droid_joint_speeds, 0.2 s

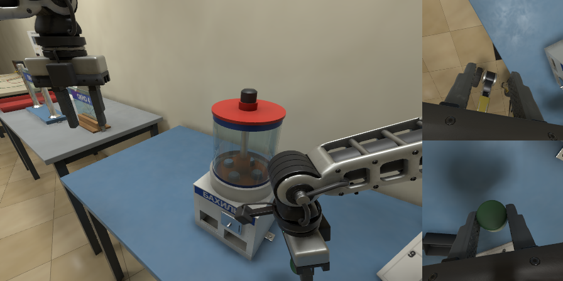R joints 112 39 -120 126 -86 83 -4, 334 -190 107, -2 -26 -96, 100 -8 0, 34. L joints 127 30 -116 66 -59 98 38, 519 221 332, 0 0 -100, 11 -99 0, 42. Torso joints 301. Base. Head -4 28. Camera 131 -6 482, 88 -6 -47, -7 -100 0

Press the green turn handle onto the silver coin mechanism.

[-0.12, -0.83, 0.14, -0.25, 0.06, 0.23, -0.05, 0.78, 0.00, 0.00, 0.00, 0.00, 0.00, 0.00, 0.00, 0.61, 0.000, 0.000, 0.000, 0.00, 0.00, 0.00]
